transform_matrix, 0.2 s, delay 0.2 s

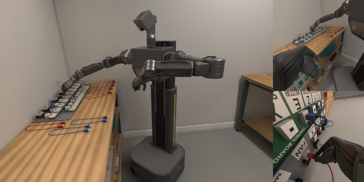R 463 -632 63, 40 -60 -69, 84 55 1, 0, tips 8 32 105, 14 42 105, 6 37 55, -8 34 50, -18 34 45. L 333 121 196, -46 -14 -88, -30 95 0, 13, tips 13 -21 104, 13 -58 105, 6 -37 62, -8 -34 55, -18 -33 50. Base. Camera 1016 699 526, -70 -63 -36, -65 76 -6
right matrix: -0.375 0.836 0.400 0.463 0.583 0.548 -0.599 -0.632 -0.720 0.008 -0.693 0.063; gripper: 0.000; thumb: 0.008 0.032 0.105; index: 0.014 0.042 0.105; middle: 0.006 0.037 0.055; ring: -0.008 0.034 0.050; little: -0.018 0.034 0.045
left matrix: -0.837 -0.298 -0.459 0.333 -0.262 0.954 -0.143 0.121 0.481 0.001 -0.877 0.196; gripper: 0.013; thumb: 0.013 -0.021 0.104; index: 0.013 -0.058 0.105; middle: 0.006 -0.037 0.062; ring: -0.008 -0.034 0.055; little: -0.018 -0.033 0.050
base: 0.000 0.000 0.000

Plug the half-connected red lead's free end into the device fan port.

right matrix: -0.378 0.837 0.396 0.462 0.584 0.547 -0.599 -0.634 -0.719 0.005 -0.695 0.066; thumb: 0.013 0.043 0.101; index: 0.016 0.033 0.102; middle: 0.006 0.038 0.055; ring: -0.008 0.033 0.049
left matrix: -0.837 -0.298 -0.459 0.333 -0.263 0.954 -0.142 0.120 0.480 0.002 -0.877 0.196; gripper: 0.014; thumb: 0.013 -0.022 0.104; middle: 0.005 -0.037 0.062; little: -0.017 -0.033 0.049
